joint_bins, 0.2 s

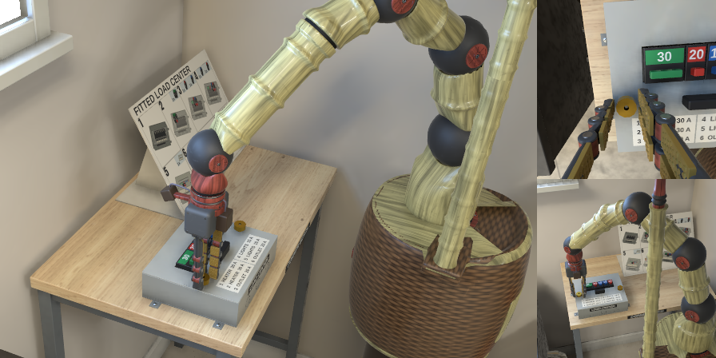R joints -51 17 32 88 0 43 -134, 391 454 95, 0 0 -100, 9 -100 0, 32. Torso joints 266. Camera -97 1357 975, 32 -78 -53, -90 -43 10

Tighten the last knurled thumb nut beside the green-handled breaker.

128 128 128 128 128 128 128 40 128
